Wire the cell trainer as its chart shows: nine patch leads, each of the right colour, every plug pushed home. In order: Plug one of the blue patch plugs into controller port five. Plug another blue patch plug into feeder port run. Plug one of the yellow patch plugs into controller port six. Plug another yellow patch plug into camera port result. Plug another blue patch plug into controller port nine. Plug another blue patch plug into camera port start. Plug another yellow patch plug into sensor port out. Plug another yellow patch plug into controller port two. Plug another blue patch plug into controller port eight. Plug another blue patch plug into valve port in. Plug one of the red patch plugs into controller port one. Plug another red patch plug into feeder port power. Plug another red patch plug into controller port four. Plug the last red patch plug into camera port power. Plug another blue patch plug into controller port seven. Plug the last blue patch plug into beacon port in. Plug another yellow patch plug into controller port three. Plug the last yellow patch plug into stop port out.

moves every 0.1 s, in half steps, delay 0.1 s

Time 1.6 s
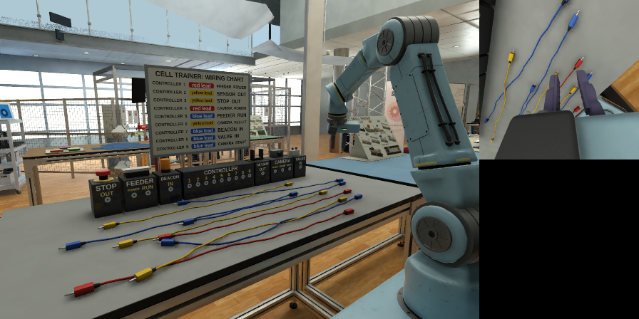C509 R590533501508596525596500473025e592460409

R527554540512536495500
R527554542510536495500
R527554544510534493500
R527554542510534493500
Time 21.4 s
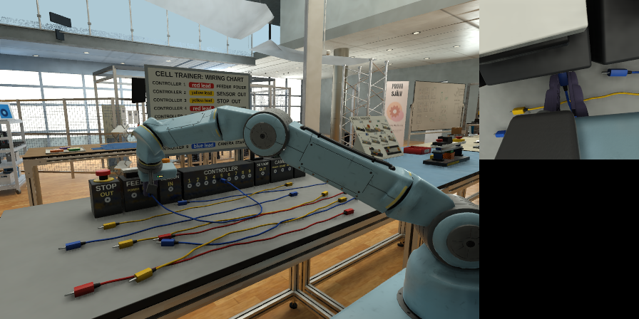C509 R429560454476590537583499555013e516509403

R500500502
hold
hold
R500500502500500500514
R500500502500498500508
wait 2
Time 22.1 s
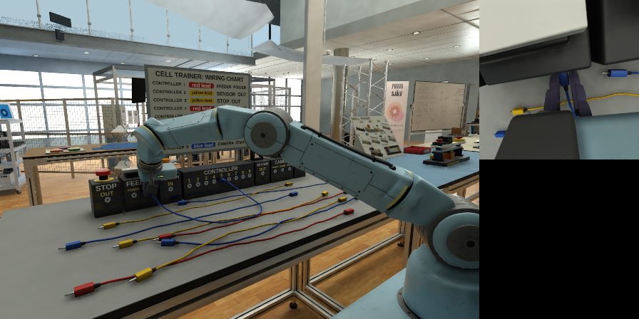C509 R429560454476590537583499556020e516508403

R500496498
R500492496
R500484494
R499472492
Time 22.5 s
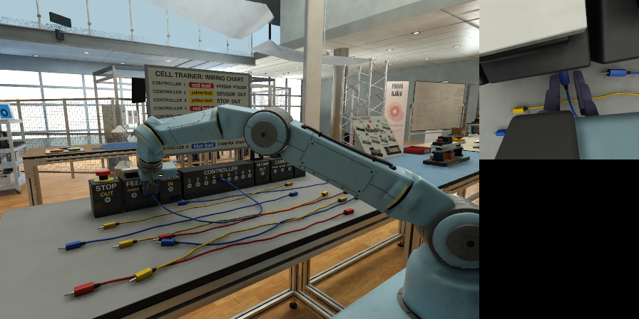C509 R429558454476590537583499556021e516508403

R501468492500496500504
R505474492500490500500
R507480489500480500500
R507480485500470500500
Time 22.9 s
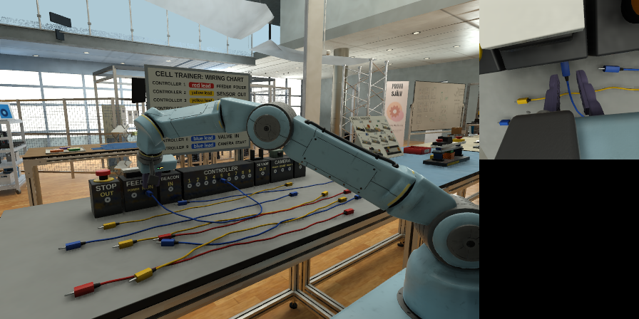C509 R429553452474590536580499560025e518505402

R509482483500466502500
R509484483502466502500
R509484481502464500500
R511486479500464500500
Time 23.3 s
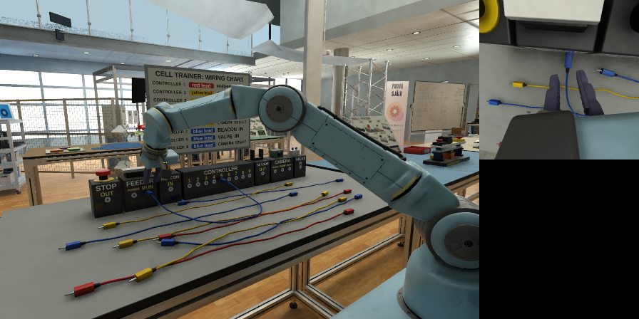C509 R431549448465589529562499579025e524496403

R513488481500466500500
R513488479500466500500
R512490477498464500500
R513490479498464500500
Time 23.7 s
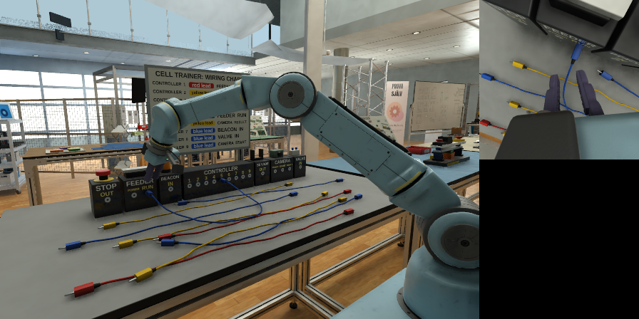C509 R434546444459589518538499592025e530490406

R514490479500464502500
R514492477500464502500
R514492477500466500500
R514494477500466500500
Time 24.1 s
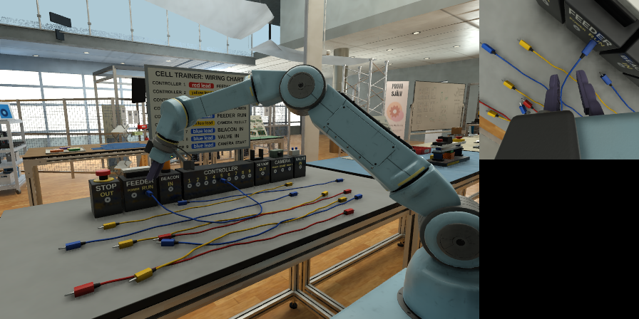C509 R437544439455589506512500599025e536486410

R514494477500464500500
R514496479500464500500
R514498477498464500500
R514502477498466500500
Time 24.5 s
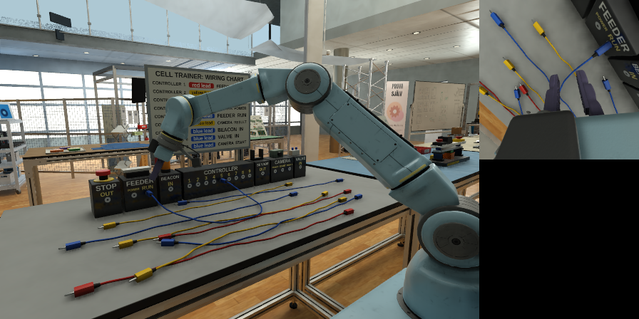C509 R440543434455589493484499599025e540485414

R514508479500466500500
R513514481500464500500
R511516487500464500500
R508518493500466500500
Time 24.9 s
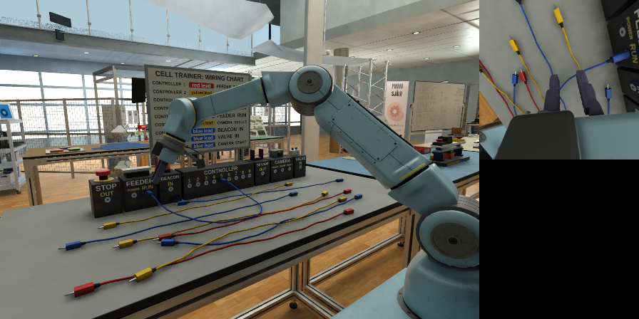C509 R443545429459589481458500591025e542486418

R504514494498470500500
R502512498498476500500
R500506500500484500500
R500502498
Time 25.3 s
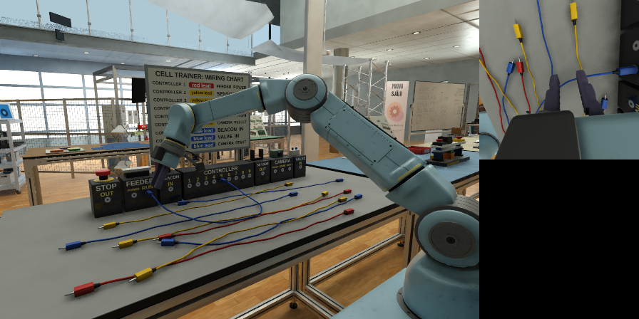C509 R444548428463589473440500580025e541490423

hold
hold
hold
B500504500
B500516500
